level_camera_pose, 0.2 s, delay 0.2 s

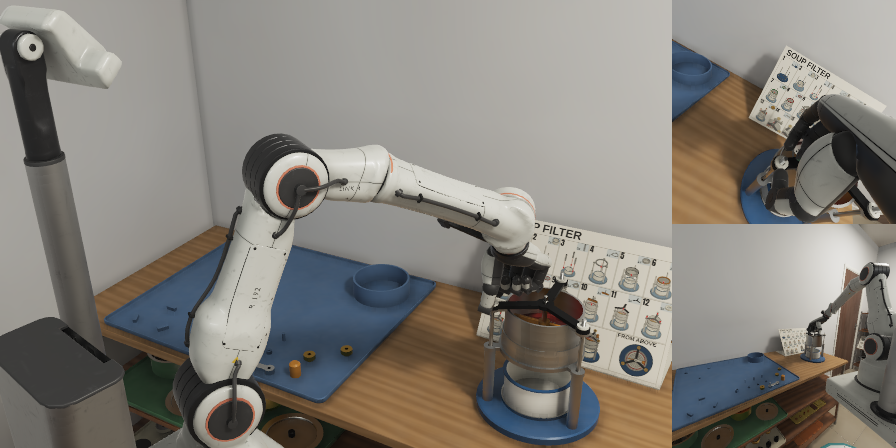R 278 784 1276, -15 99 8, 53 1 85, 18, tips 24 39 155, 24 94 156, 9 61 105, -14 57 94, -31 56 84. Base. Camera 1036, -2 42 91, 100 4 0
R570696569485599508553501585018t500500500i500500500m500500500r500500500l500500500 B500500500

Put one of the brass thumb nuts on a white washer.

R570693569485599508553501584018r500501500l501500499
